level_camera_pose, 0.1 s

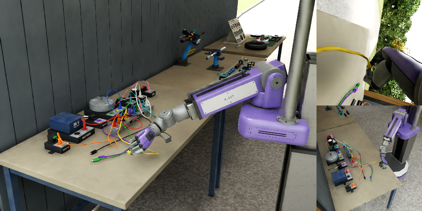R -116 746 1321, -80 59 5, -11 -8 -99, 0, tips 17 36 104, 19 60 104, 7 33 70, -8 29 64, -17 31 57. Base. Camera 805, 0 37 93, 100 -1 0
R471686580420559505489492401000t500500500i500500500m500500500r500500500l500500500 B500500500

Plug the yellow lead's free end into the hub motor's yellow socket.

R469684583422562504487490401000t501511492i502491496r500500499l501500500
